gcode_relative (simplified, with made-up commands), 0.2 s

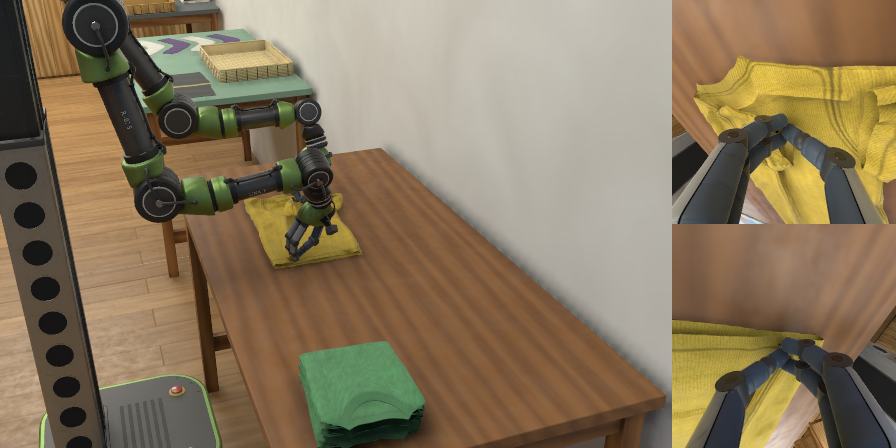R 459 -192 26, -44 9 -89, -84 -38 37, 0, tips 0 -4 145, 12 6 147, -12 2 147. L 559 123 31, -42 0 -91, 78 -50 -36, 0, tips 0 7 146, 12 -5 148, -12 -3 147. Base. Camera 62 -1770 876, 27 86 -43, 95 -31 -3

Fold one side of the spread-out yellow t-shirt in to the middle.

T1 G91 G1 X2.5 Y0.0 Z0.8 A0.0 B0.1 C-0.5 S4.9
T1 M100 (thumb) 0.0 -26.0 6.0
T1 M100 (index) 0.0 20.0 4.0
T1 M100 (middle) 0.0 23.1 4.0
T2 G91 G1 X2.7 Y-1.0 Z0.9 A0.0 B0.0 C0.0 S5.0
T2 M100 (thumb) 0.0 24.1 6.0
T2 M100 (index) 0.0 -23.0 5.0
T2 M100 (middle) 0.0 -24.0 4.0
